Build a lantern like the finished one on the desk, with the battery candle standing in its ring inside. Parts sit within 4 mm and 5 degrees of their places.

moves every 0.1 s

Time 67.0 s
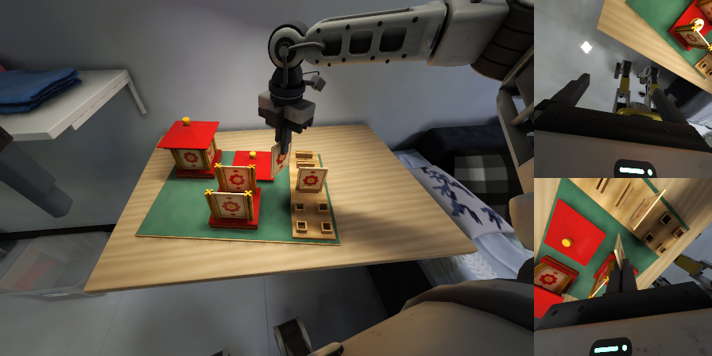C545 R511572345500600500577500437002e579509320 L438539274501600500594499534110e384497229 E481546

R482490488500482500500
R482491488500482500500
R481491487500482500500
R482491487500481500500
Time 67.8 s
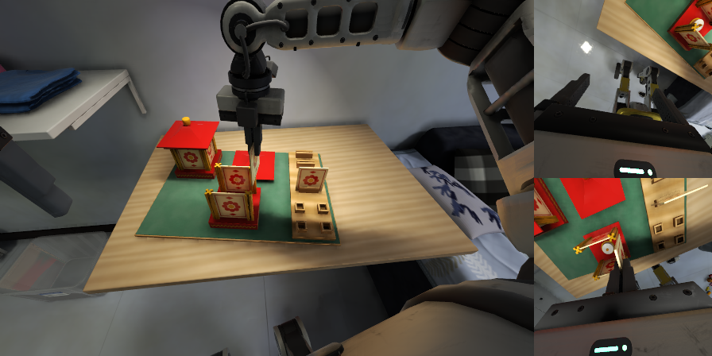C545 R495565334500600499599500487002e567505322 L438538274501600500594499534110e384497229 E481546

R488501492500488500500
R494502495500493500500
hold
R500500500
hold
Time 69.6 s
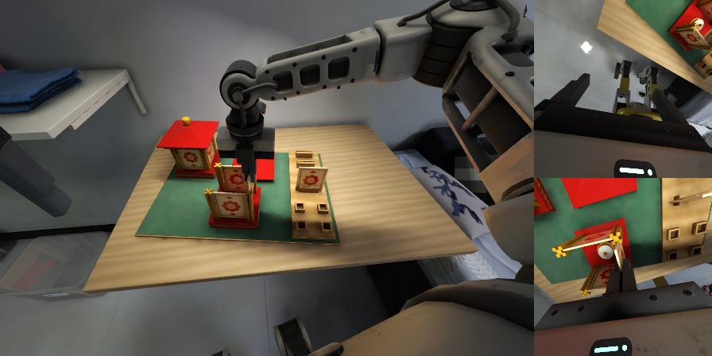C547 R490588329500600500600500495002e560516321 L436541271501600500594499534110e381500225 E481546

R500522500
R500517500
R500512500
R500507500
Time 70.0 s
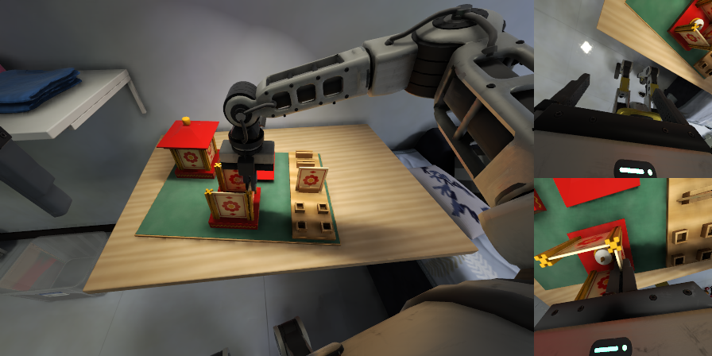C547 R490595329500600500600500495002e559520322 L436541271501600500594499534110e381500225 E481546

hold
hold
R500500500
hold
R500500500500500500515
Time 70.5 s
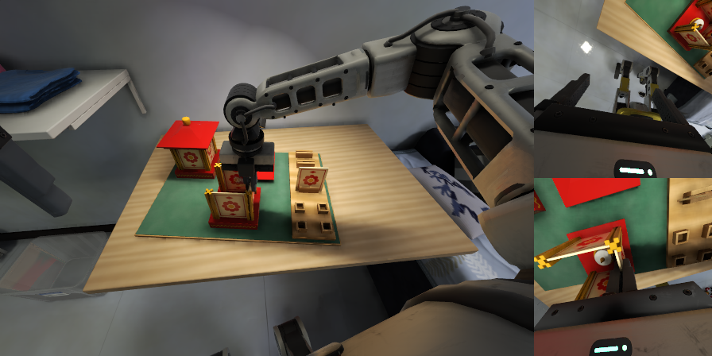C547 R490595329500600501600500495004e559520322 L436541271501600500594499534110e381500225 E481546

hold
hold
hold
R500498500
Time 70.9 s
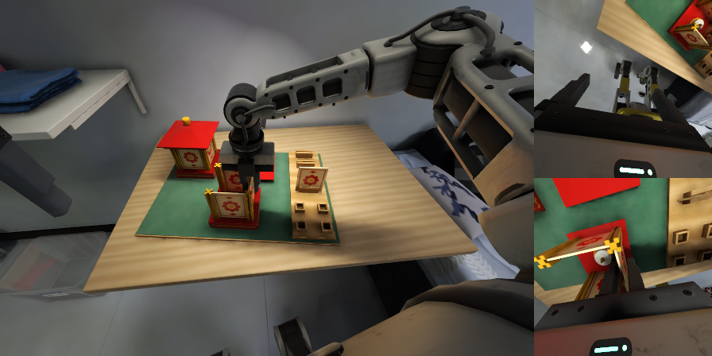C547 R490595329500600501600500495017e559520322 L436541271501600500594499534110e381500225 E481546

R500490500
R500481500
R501476500500502500500
R503476501499506500500
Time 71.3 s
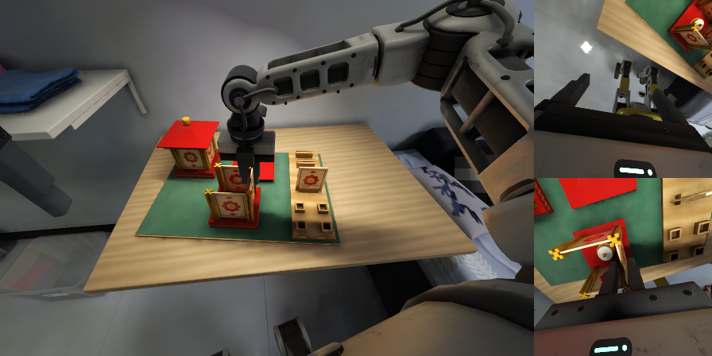C547 R490588329500600501600500494017e560517321 L436541271501600500594499534110e381500225 E481546

R508482503500512500500
R514490505500517500500e513491496
R518496506500519500500
R519499507500519500500
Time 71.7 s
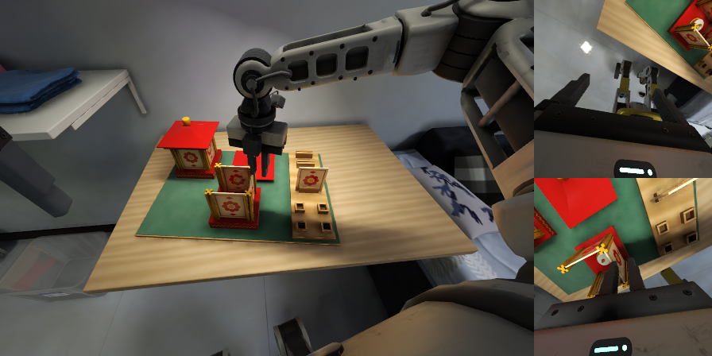C545 R499580335500600501595500469017e568511323 L438538274501600500594499534110e384497229 E481546

R519501507500519500500
R518501507500519500500
R518501507500519500500
R519501507500519500503
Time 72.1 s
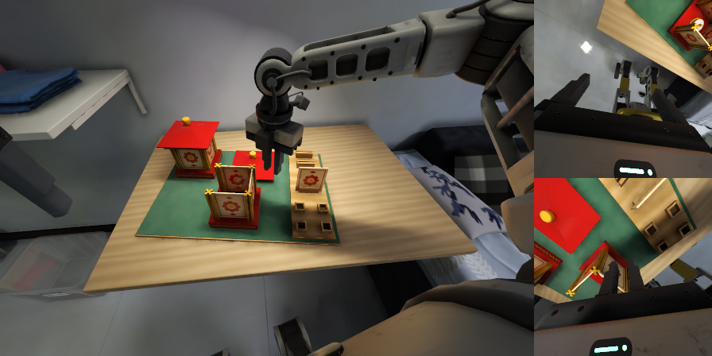C545 R506581337500600500584500446017e575511322 L438538274501600500594499534110e384497229 E481546

R519501507500519500500
R518502507500519500500
R518503507500520500500
R518503507500520500500e514499494
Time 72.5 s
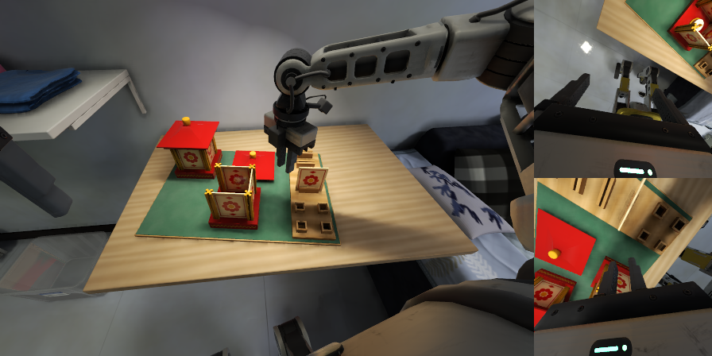C545 R515582341500600500562501421020e582512319 L438538274501600500594499534110e384497229 E481546

R518502506499519500500e512498494
R518502506499519500500
R519503507500519500500
R519503507500519499500
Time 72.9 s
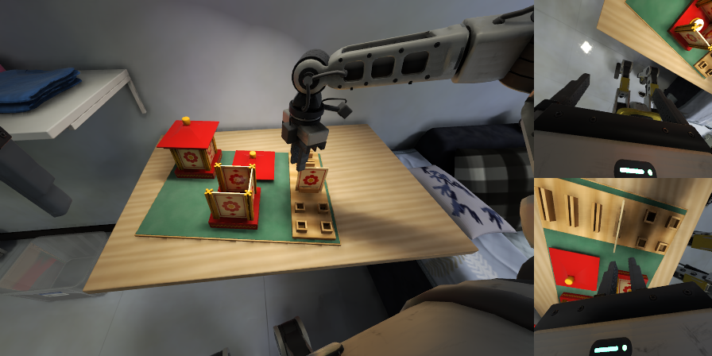C547 R520585340500600500537500407020e585515313 L436541271501600500594499534110e381500225 E481546

R518503507500519499500
R518503507500519500500
R517503506500518500500
R516503505500516500500
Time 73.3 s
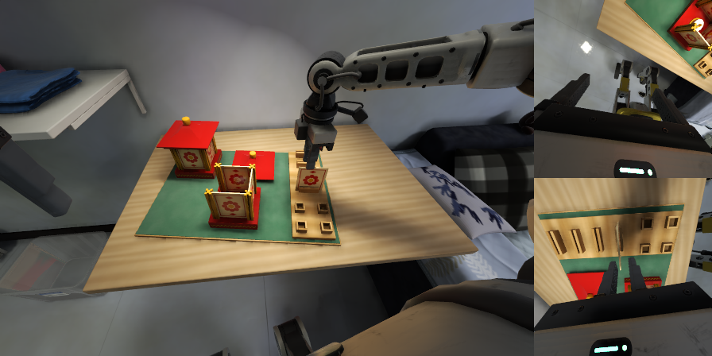C547 R528587343500600500510500400020e590516311 L436541271501600500594499534110e381500225 E481546

R513503505500514500500
R511502504500512500500
R506501503500507500500
R502500501
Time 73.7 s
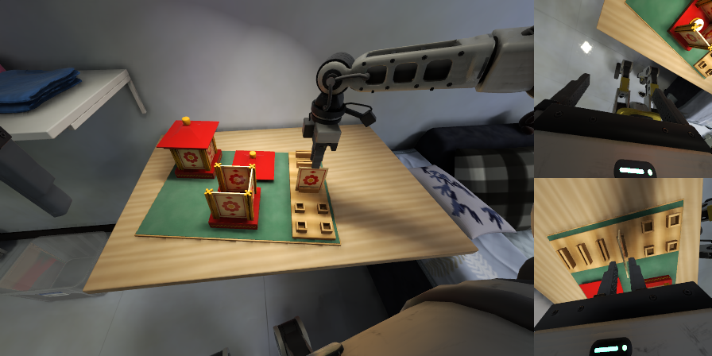C547 R532587344500600500496500400020e593517309 L436541271501600500594499534110e381500225 E481546

R500500500
hold
R500501500
R500507500
R500513500500500500497
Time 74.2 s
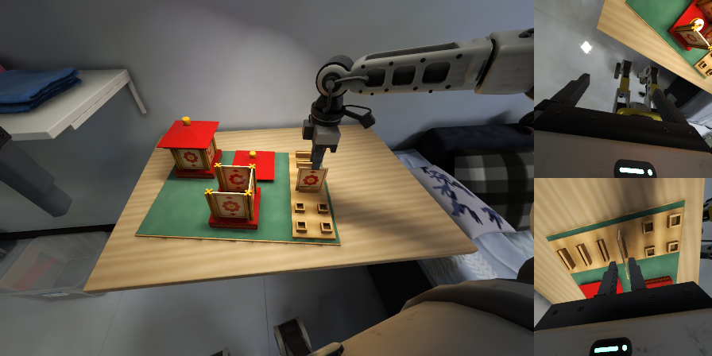C547 R532589344500600500496500400020e593518309 L436541271501600500594499534110e381500225 E481546

R500520500e497503503
R500523500
R500520500
R500515500
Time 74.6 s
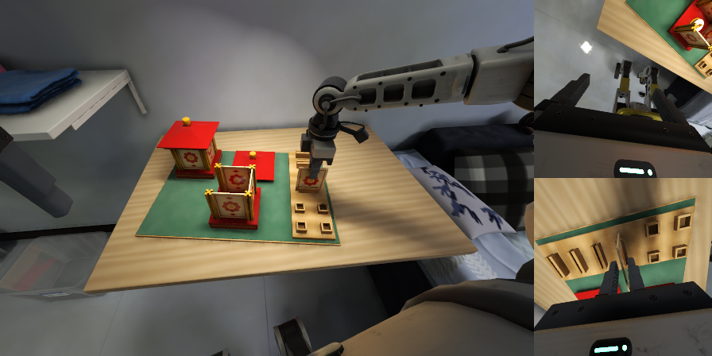C545 R534595348500600500496500400017e594517314 L439539274501600500594499534110e384497229 E481546

R500507500
hold
hold
R500500500500500500483
hold
